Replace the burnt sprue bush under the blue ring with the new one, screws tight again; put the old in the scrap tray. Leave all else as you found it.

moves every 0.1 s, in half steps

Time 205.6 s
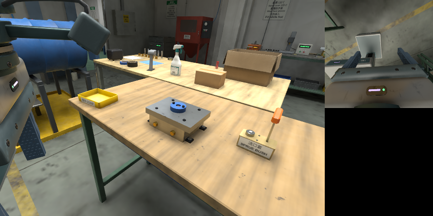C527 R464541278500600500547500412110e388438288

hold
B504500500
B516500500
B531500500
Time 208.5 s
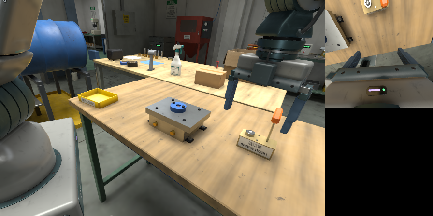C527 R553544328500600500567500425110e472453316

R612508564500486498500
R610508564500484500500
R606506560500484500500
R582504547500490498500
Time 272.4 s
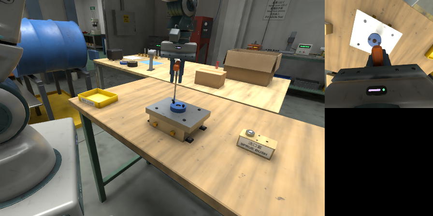C527 R511543387500600500402500518017e449446337

R498502500
R498504500
R498510500
R500512498498494500500
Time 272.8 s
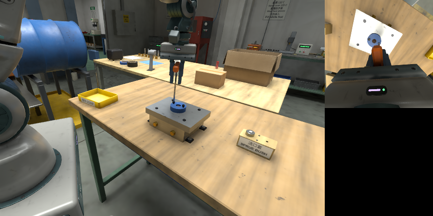C527 R511545387500600500401500517017e449446337

R500510498500454500500
R500504498500412500500
R500502498500388500500
R500502500498382500500
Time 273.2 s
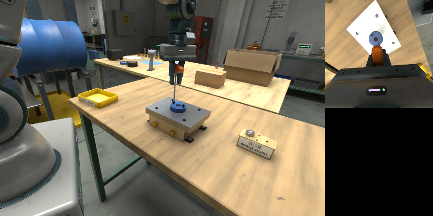C527 R511545387500600500409500458017e451446336

R500502500498382500500
R500502498500382500500
R502502498500382502500
R502502498500382502500
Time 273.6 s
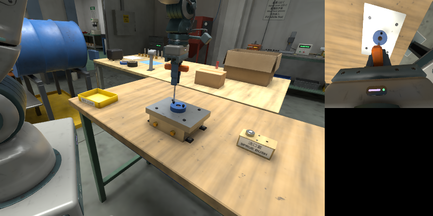C527 R511545387500600500471500404017e453446334

R502502500498382500500
R500502500500382500500
R500502498500382500500
R500502498500382500500
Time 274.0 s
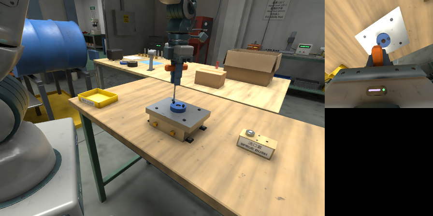C527 R511545387500600500551500414017e455447332

R500502500500382500500
R502502500500382500500
R502502500500382500500
R500502500500382500500
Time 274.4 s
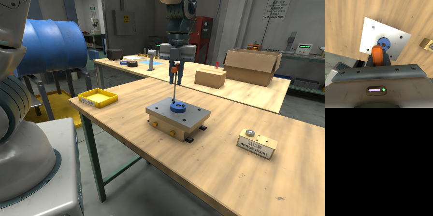C527 R511545387500600500598500481017e457447329

R500502500500382500500
R500502500500384500500e520506480
R500502500500384500500
R500502500500382502500
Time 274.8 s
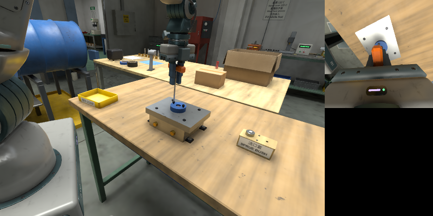C527 R511545387500600500580500560017e460448325

R500502500500382502500
R500502500500384500500
R500502498500384500500
R500502498500382502500
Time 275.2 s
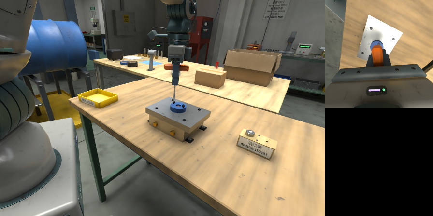C527 R511545387501600500509500600017e464449322

R500502500500382502500
R500502500500390502500
R500502500500430500500
R500502500500472500500
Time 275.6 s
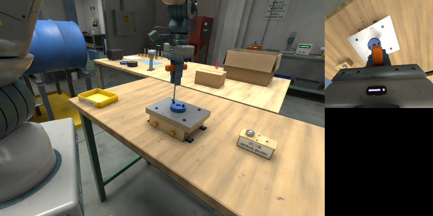C527 R511545387500600500449500586017e468451318

hold
hold
R500492500
R506480497500508500500
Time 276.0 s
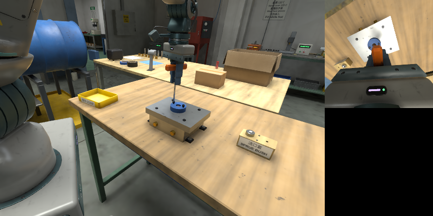C527 R511544387500600500448500585017e468451318

R530474482500536500500
R558478465500570500500
R583490454500594500500
R593498449500606500500
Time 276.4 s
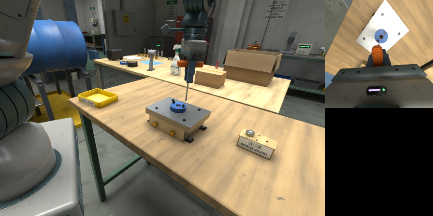C527 R521540381500600500488500599017e468451318

R599504446500610500500
R598506444500610498500
R598510444498610498500
R597510447500610498500
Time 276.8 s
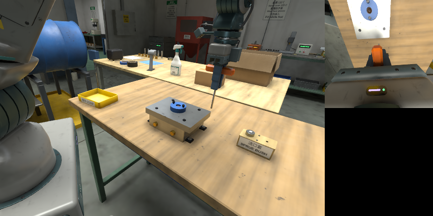C527 R544542368500600500570500572017e475455319

R597514447500610500500
R597516447500610500500
R597522447500610498500
R595524447498610498500
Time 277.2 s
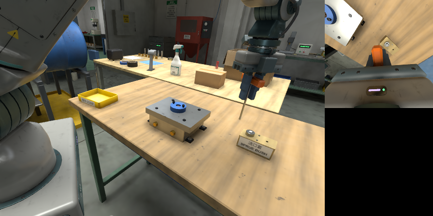C527 R562545358500600500599500511017e486464321

R595526447500610498500
R591526449500606500500
R568520462500580500500
R542512477500550498500
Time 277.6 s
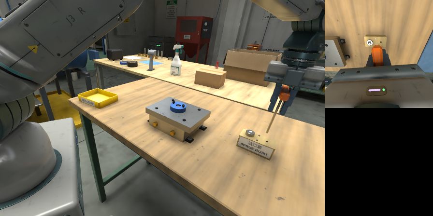C527 R580550348499600500582501443017e497476324

R517504492500522498500
hold
hold
hold
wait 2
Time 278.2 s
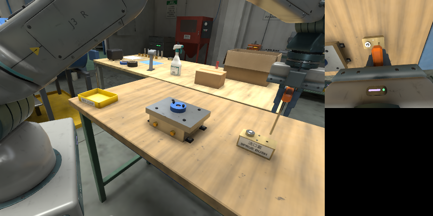C527 R582551347500600500576500435017e498478324

R498518496
R495536494
R495542494
R498532498
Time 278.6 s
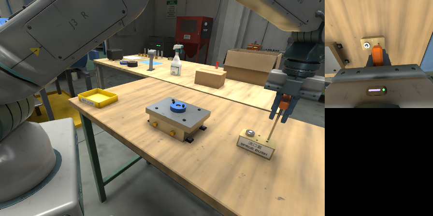C527 R581557346500600500576500436017e498478323

R500516500
R500506500
hold
hold
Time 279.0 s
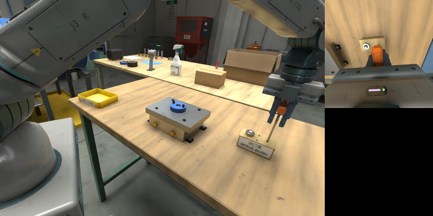C527 R581559346500600500577500436017e499479323

R500520500
R500540500
R500546500
R500530500
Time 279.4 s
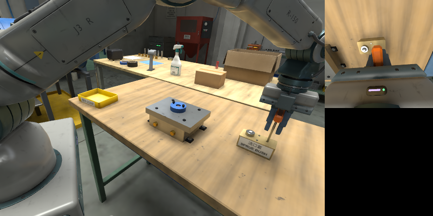C527 R581565346500600500577500436017e500481324

R500514500
hold
hold
hold
R500500500500502500529
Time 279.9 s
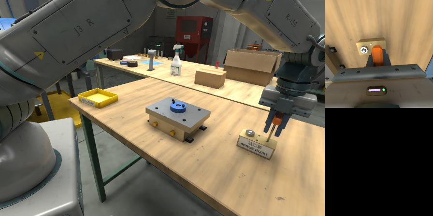C527 R581567346500600500576500436017e501482324

hold
hold
hold
hold
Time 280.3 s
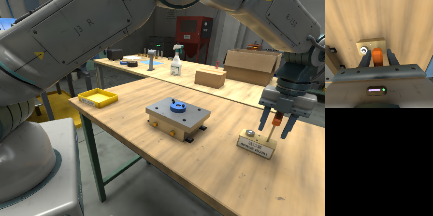C527 R581567346500600500576500435046e501482324

hold
hold
hold
hold
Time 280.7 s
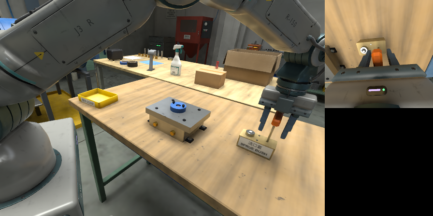C527 R581567346500600500576500435046e501482324

R500472500500500500533
R498440500
R496408502
R489400507500494500500
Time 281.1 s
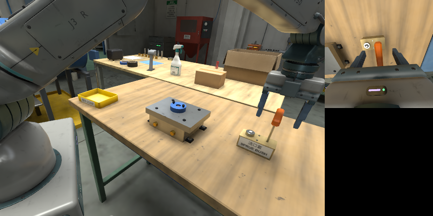C527 R581554347500600500576500435079e498478324

R458424523500466500500
R424458541500438500500e447436490
R403486553498422500500e442434489
R400502556498418500500e443442492
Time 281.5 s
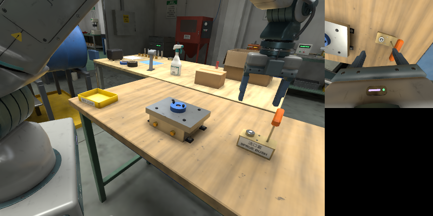C527 R565546355501600499597499474079e488466322

R398510556500418502500
R396510556500420502500
R398508556500420500500
R400512556500420500500
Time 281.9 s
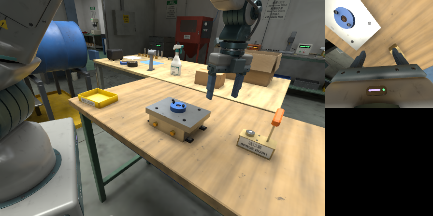C527 R544548367501600499595499532079e478457322

R400518556500426502500
R399526554500436502500
R401532554500448502500
R407536551500460502500
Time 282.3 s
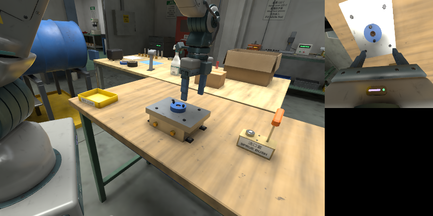C527 R524554378500600500573500569079e471453323

R430530540500472500500
R457520525500484500500
R479510512
R494504503500498502500
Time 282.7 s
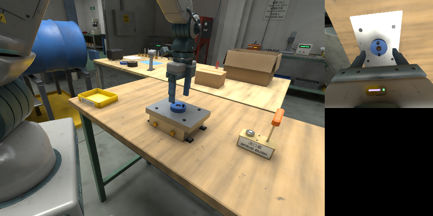C527 R515558383500600499565500576079e469452325

hold
hold
R500516500
R500534498502500500500
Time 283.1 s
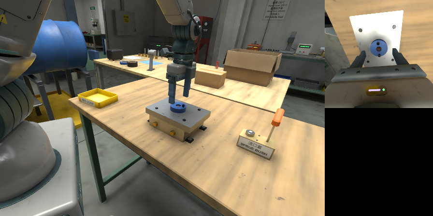C527 R515560383500600500565501576079e469452326

R500542498
R500536498
R500526500
R500518500
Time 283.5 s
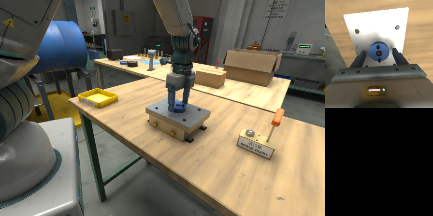C527 R515567383500600500565500576079e473455327

R500510500
hold
hold
R500500500500500500460
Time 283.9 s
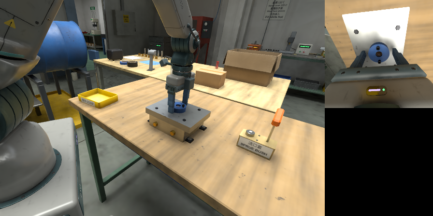C527 R515568383500600500565500576079e473455327

R500500500500500500460
R500500500500500500460
R500500500500500500490
R500500500500500500490
R500500500500500500490
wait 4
R500490500
R500482500
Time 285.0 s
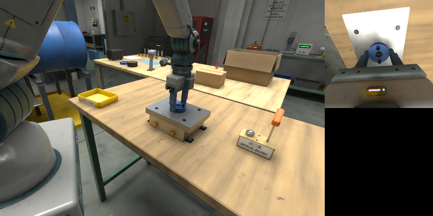C527 R515568383500600500565500576059e473455327

R500482500
hold
R502496500
hold
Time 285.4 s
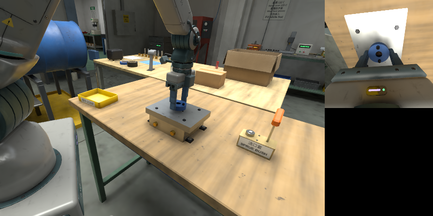C527 R515566383500600500565500576059e472454327

R500496500
hold
hold
R498496500
hold
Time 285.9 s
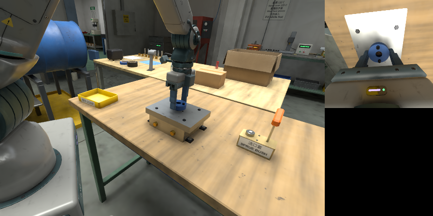C527 R515565383500600500565500576059e472454327

hold
hold
R498482502
R491470507
R467474528
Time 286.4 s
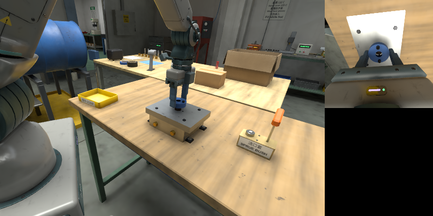C527 R515563383500600500565500576059e470453326

R443492547
R439514551
R452528540
R476532519
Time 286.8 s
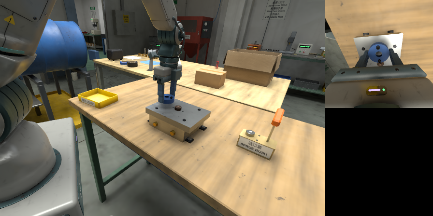C527 R504564393500600500565500576059e468453332

R493524507500500500500
R498512500
hold
hold
hold
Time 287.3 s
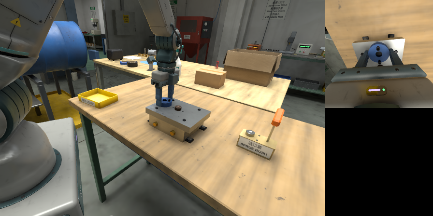C527 R503568394500600500565500576059e469454333

hold
R500498498
R502498498
hold
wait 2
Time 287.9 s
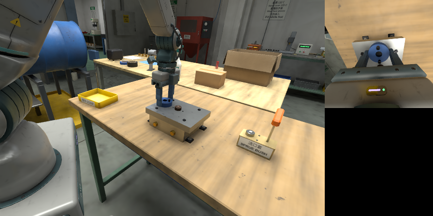C527 R503568393500600500565500576059e469454333

R500500500500500500513
hold
hold
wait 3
R513490486
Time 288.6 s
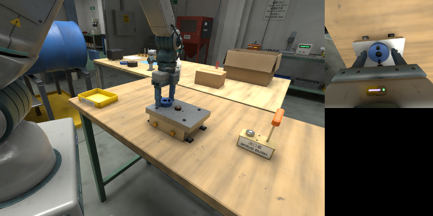C527 R503568394500600500565500576072e470454333

R529484472
R548488458
R555500453
R546512462
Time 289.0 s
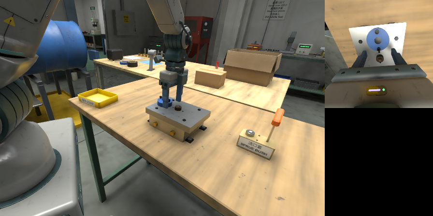C527 R510566387500600500565500576072e471454329

R529516474
R513512488
hold
hold
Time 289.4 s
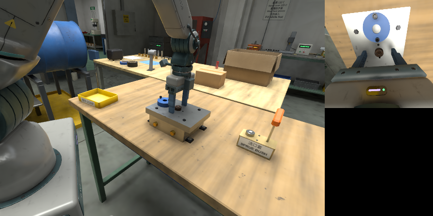C527 R515568383500600500565500576072e473455327

R500500500500500500460
R500500500500500500460
R500500500500500500460
R500500500500500500461
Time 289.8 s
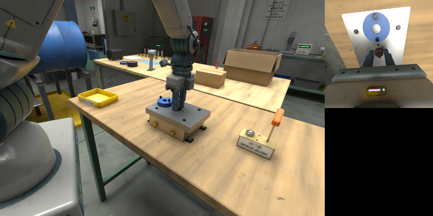C527 R515568383500600500565500576030e473455327

hold
hold
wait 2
R500476500
R500450500
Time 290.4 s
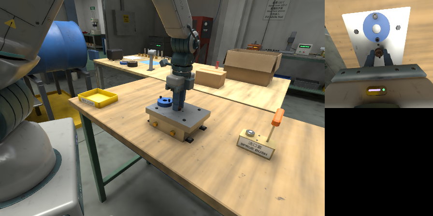C527 R515568383500600500565500576025e473455327

R498422500
R492410503
R467416512505504506500
R436432521509508511500
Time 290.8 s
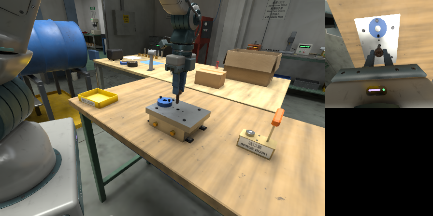C527 R513550384499600501565500576025e464449324

R405460531514510515500
R388484537516510518500
R382500538518512520500
R382506540518512520500
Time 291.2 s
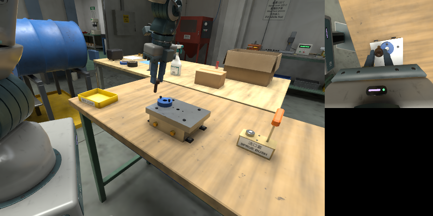C527 R491545391488598513571500571025e453444321

R380512540520512518500
R382518540520512518500
R384522540520512518500
R386528539520512518500
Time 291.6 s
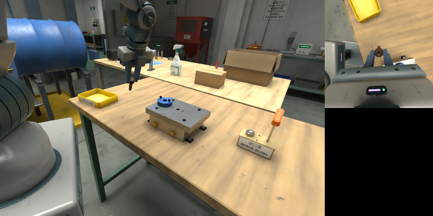C527 R467548399477593527577500564025e445442321

R386532539522512518500
R388534539522512516500
R390536539522512516500e543514505
R393536536520512516500e575526507
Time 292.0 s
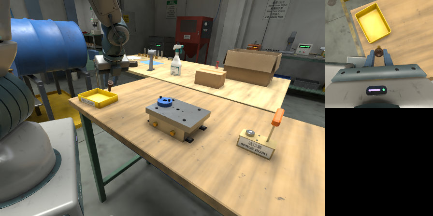C527 R446554406471586541581499558025e447442322

R419528527517510512500
R444518519513506507500
R471508509506502503500
hold
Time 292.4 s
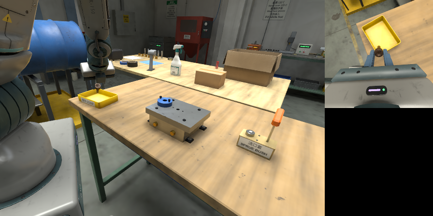C527 R430560412468579552585499553025e462448323

hold
hold
R493502523500490500500
R481506548500480500500
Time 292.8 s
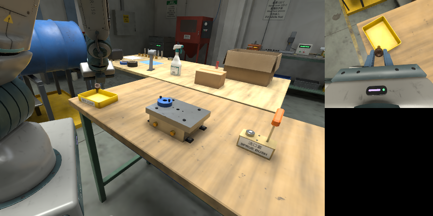C527 R430560413466579551583500555025e462448325

R468512574500468502500
R463518583500462502500
R467532578500466500500
R469548566500474498500
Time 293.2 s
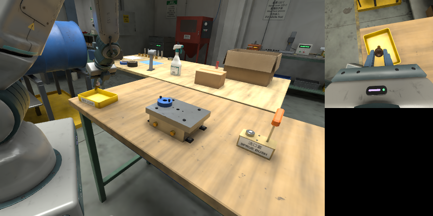C527 R423564429454579541568500574025e464455344

R477562541502484500500
R486568518502494500500
R500558500
R509542491
